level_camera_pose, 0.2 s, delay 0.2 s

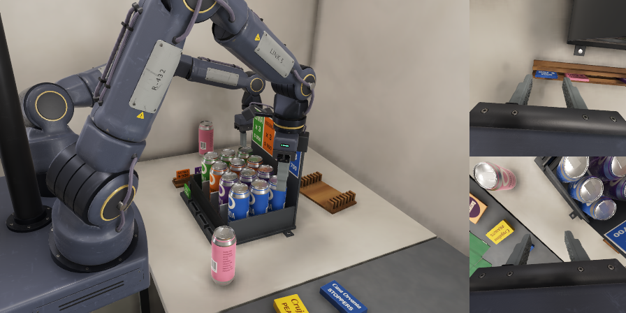R 124 427 750, 0 100 0, 21 0 98, 55. L 80 562 1186, 4 99 -10, -90 0 -43, 50. Base. Camera 1467, 2 45 89, 100 -4 0
R531607437500600500521500598055 L520640547504599490410500457050 B500500500

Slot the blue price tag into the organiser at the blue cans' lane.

L520648547505599491409500458050
